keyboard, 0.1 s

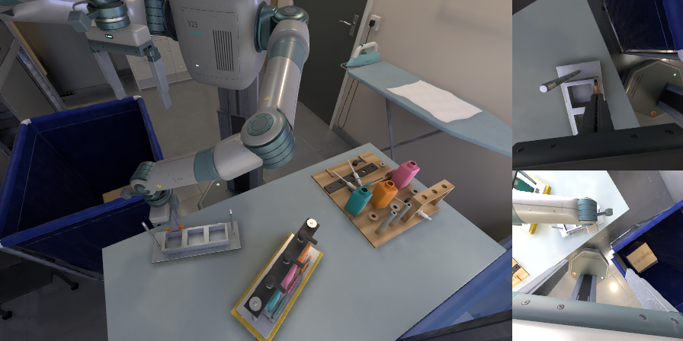R -288 318 539, 0 100 0, -95 0 30, 128. L -273 721 393, 1 100 1, -18 -1 98, 3. Base. Camera 789, 1 74 67, 100 -1 0

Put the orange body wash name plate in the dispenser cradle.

L> a1 r1 x3
